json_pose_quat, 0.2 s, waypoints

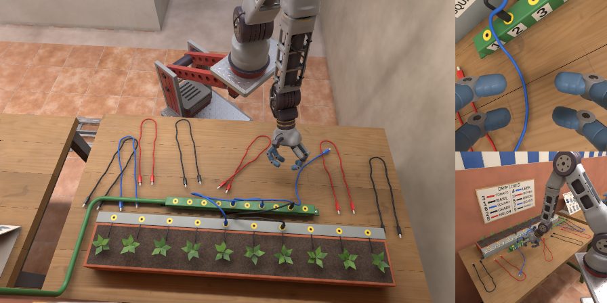R 680 -259 92, 49 -30 -82, -87 -27 -42, 40, tips 18 -28 131, 18 28 131, -18 28 131, -18 -28 131. Base. Camera 810 -717 939, -33 36 -87, 72 69 1
{"arm": {"position": [0.680, -0.259, 0.092], "rotation": [0.040, -0.739, 0.603, -0.297], "gripper": 0.040, "thumb": [0.018, -0.028, 0.131], "index": [0.018, 0.028, 0.131], "middle": [-0.018, 0.028, 0.131], "ring": [-0.018, -0.028, 0.131]}, "base": [0.000, 0.000, 0.000]}

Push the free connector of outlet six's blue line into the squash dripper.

{"arm": {"position": [0.697, -0.214, 0.087], "rotation": [0.058, -0.737, 0.642, -0.205], "thumb": [0.018, -0.027, 0.132]}}
